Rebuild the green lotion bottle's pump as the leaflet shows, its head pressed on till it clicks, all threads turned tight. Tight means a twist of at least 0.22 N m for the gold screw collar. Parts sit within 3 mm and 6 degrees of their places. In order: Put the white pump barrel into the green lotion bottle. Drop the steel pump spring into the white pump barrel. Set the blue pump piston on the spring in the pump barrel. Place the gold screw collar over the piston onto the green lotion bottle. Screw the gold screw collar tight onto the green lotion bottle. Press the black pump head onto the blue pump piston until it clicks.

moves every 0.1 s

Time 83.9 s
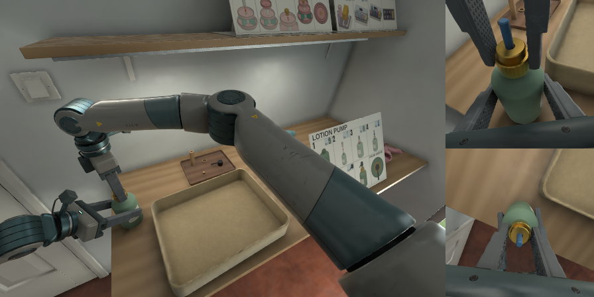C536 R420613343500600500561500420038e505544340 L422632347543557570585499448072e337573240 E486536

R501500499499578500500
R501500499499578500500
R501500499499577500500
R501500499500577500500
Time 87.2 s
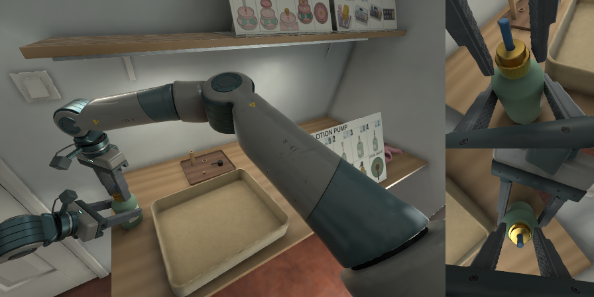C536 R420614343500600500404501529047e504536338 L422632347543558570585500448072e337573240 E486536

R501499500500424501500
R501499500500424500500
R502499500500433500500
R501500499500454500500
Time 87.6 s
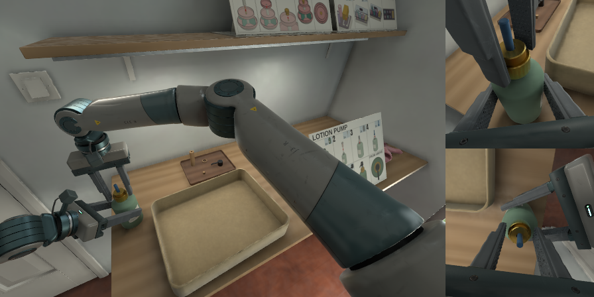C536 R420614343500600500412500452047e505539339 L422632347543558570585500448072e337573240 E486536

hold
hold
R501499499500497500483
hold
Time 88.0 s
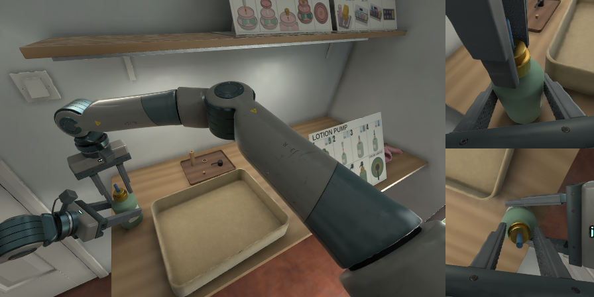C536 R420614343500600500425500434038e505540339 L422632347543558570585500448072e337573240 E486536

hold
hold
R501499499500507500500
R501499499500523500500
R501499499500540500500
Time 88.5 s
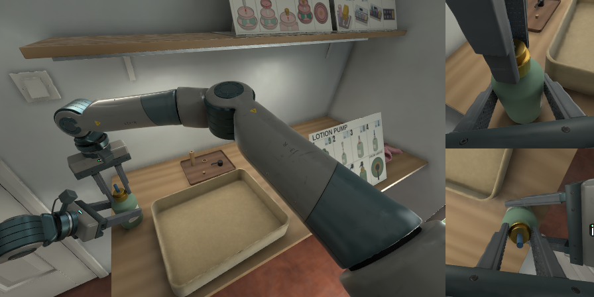C536 R420614343500600500423500436038e505540339 L422632347543558570585499448072e337573240 E486536

R501499499500551500500
R501499499500556500500
R501499499500558500500
R501499499500555500500
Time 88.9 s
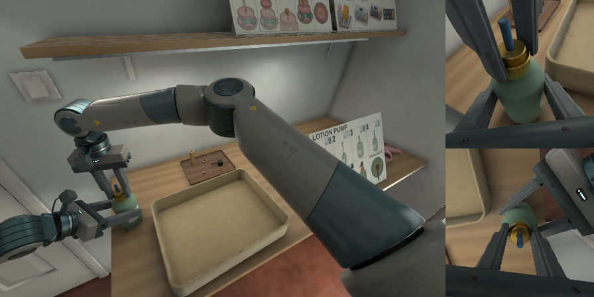C536 R420614343500600500400500491038e505538338 L422632347543558570585499448072e337573240 E486536

R501499499500545500500
R502499499500535500500
R502499499500527500500
R502499499500524500500
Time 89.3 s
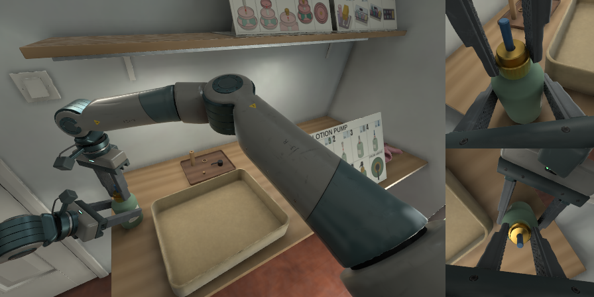C536 R420614343500600500406500534038e505536338 L422632347543558570585500448072e337573240 E486536

R501499499500523500500
R502499500500522500500
R502499500500517500500
R502499500500513500500
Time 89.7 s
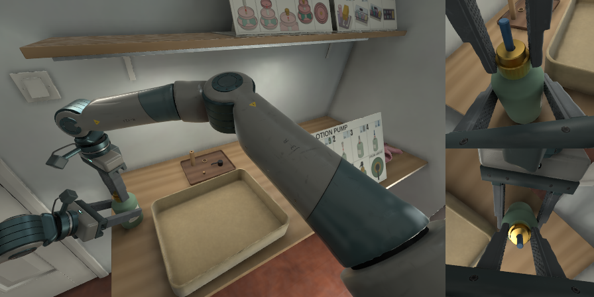C536 R420614343500600500416500554038e505535338 L422632347543558569585500447072e337573240 E486536

R502499500500510500500
R501499499500497500500 L501499499500500500500
hold
hold
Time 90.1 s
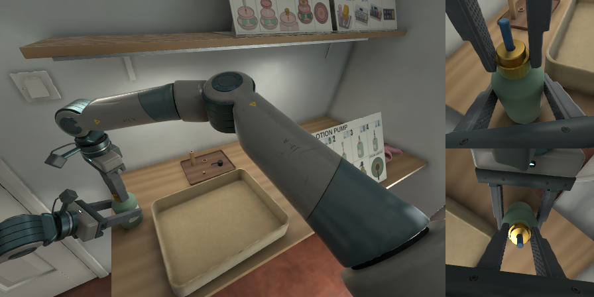C536 R420614343500600499418500557038e505535338 L422632347543558570585500448072e337573240 E486536

hold
hold
R501499499500499500514
hold
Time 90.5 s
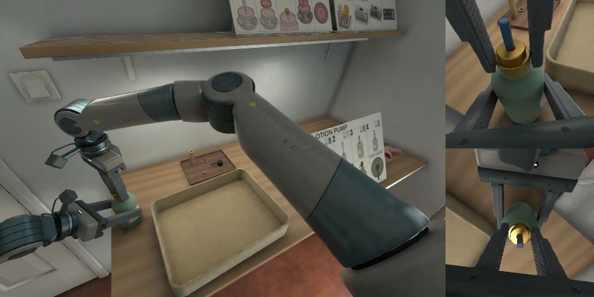C536 R420614343500600500416500554052e505535337 L422632347543558569585500447072e337573240 E486536

hold
hold
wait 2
R502493499502500501500
R502483499504500502500
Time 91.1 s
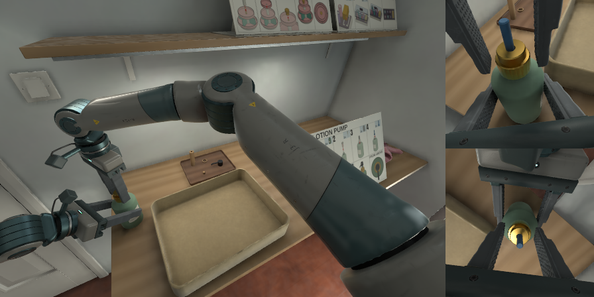C536 R420614343500600500416500554052e505535337 L422632347544558569585500447072e337573240 E486536

R502470499507500504500
R501460499509500505500
R503460500509500505500
R505467500508501504500
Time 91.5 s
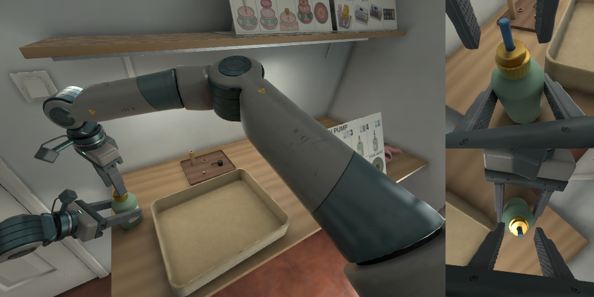C536 R420604343496600508416492554052e508526337 L422632347543558569585500447072e337573240 E486536

R513479506505502503500
R524489515503505501500
R536497526501508500500
R547501537500510500500
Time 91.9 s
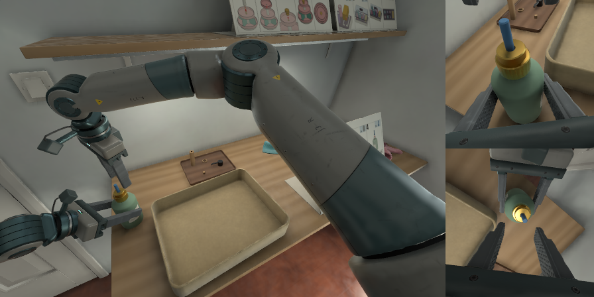C536 R425599346494599513419487557052e515522339 L423632347543558569585500447072e337573240 E486536

R553504544500512500500
R555505548499513499500
R555506550499513499500
R555506550499513498500
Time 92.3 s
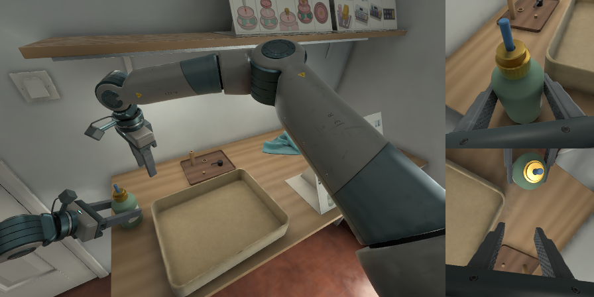C536 R441601360496599513427488567052e529522344 L422632347543558569585500447072e337573240 E486536

R555507551499513498500
R555508551499513498500
R554509551498513498500
R554511551498513498500
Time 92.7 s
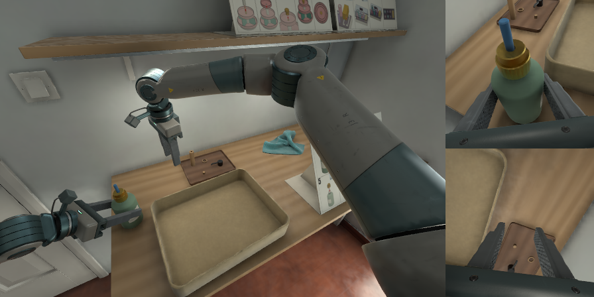C536 R456603374499599512435490576052e541525348 L422632347543558569585500447072e337573240 E486536

R553513550498513498500
R553516550499513498500
R553519550499512498500
R552523550499512497500
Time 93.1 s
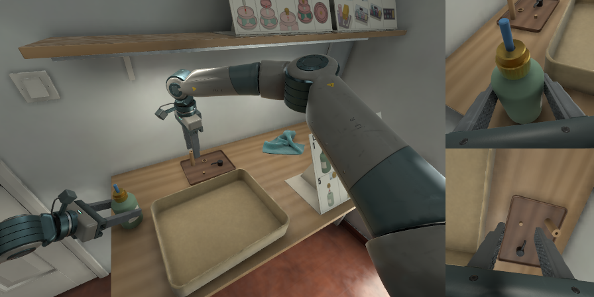C536 R474608392503600509448494585052e549530350 L422632347543558569585500447072e337573239 E486536

R550527548498512497500
R547532546498512497500
R543539542498511497497
R539545538499509497500
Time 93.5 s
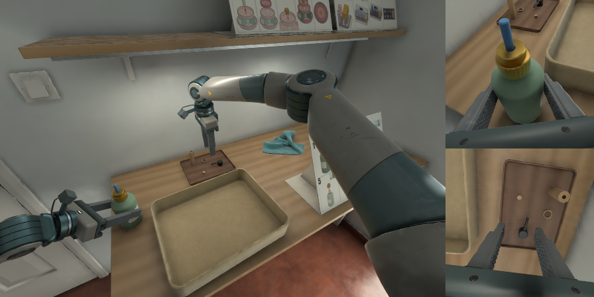C536 R488618407507600505459498591048e552538352 L422632347543558569585500447072e337573239 E486536

R532545531499508498500
R523541522500506498500
R515530514
R508518507
